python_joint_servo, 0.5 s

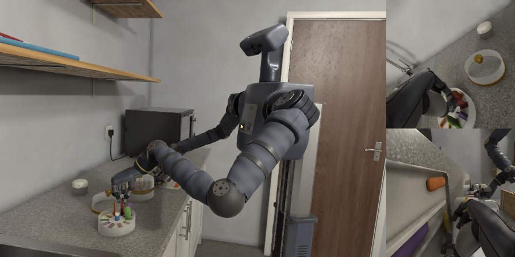R joints -9 60 -14 98 116 -41 -131, 454 -318 12, 66 15 -74, -12 99 9, 16, tips 17 26 106, 17 69 108, 6 44 74, -10 40 66, -22 39 59. L joints 45 22 -60 99 17 -77 54, 576 36 86, 8 -3 -100, -99 13 -8, 0, tips 15 -40 125, 16 -55 126, 6 -44 65, -10 -41 59, -21 -41 53. Torso joints 840. Base. Camera 491 898 463, -17 -98 -13, -98 17 5
right.servo_j([-0.165, 1.043, -0.248, 1.710, 2.019, -0.720, -2.292])
right.gripper.move(0.016)
right.move_thumb(0.017, 0.026, 0.106)
right.move_index(0.017, 0.069, 0.108)
right.move_middle(0.006, 0.044, 0.074)
right.move_ring(-0.010, 0.040, 0.066)
right.move_little(-0.022, 0.039, 0.059)
left.servo_j([0.782, 0.376, -1.047, 1.723, 0.293, -1.337, 0.939])
left.gripper.move(0.000)
left.move_thumb(0.015, -0.040, 0.125)
left.move_index(0.016, -0.055, 0.126)
left.move_middle(0.006, -0.044, 0.065)
left.move_ring(-0.010, -0.041, 0.059)
left.move_little(-0.021, -0.041, 0.053)
torso.move(0.840)
base.move(0.000, 0.000, 0.000)

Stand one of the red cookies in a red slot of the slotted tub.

right.servo_j([-0.162, 1.036, -0.251, 1.702, 2.017, -0.722, -2.297])
right.gripper.move(0.007)
right.move_thumb(0.017, 0.031, 0.106)
right.move_index(0.018, 0.061, 0.108)
right.move_little(-0.021, 0.040, 0.059)
left.servo_j([0.761, 0.375, -1.056, 1.703, 0.272, -1.306, 0.945])
left.move_thumb(0.015, -0.038, 0.125)
left.move_index(0.016, -0.057, 0.126)
